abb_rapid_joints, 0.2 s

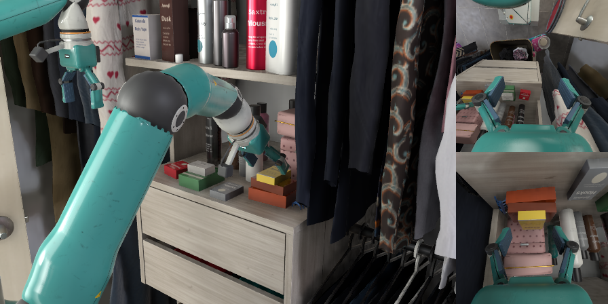R joints -16 24 90 -46 37 38, 641 -155 94, 67 0 -74, 0 100 0, 76. L joints -27 11 69 -19 108 22, 394 176 230, 0 0 -100, 0 100 0, 96. Torso joints 527. Camera -201 -736 453, 73 61 -31, 64 -77 -1
T_ROB_R: MoveAbsJ [-16.1,23.5,89.6,-46.0,36.8,38.4], vmax, fine, tool0;
T_ROB_R: g_MoveTo 75.7;
T_ROB_L: MoveAbsJ [-26.9,11.0,69.4,-18.6,108.0,22.3], vmax, fine, tool0;
T_ROB_L: g_MoveTo 96.0;
Set_torso [526.7];

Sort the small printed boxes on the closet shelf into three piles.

T_ROB_R: MoveAbsJ [-15.6,25.0,88.5,-46.0,36.3,38.2], vmax, fine, tool0;
T_ROB_L: MoveAbsJ [-26.8,11.1,69.3,-18.6,108.0,22.3], vmax, fine, tool0;
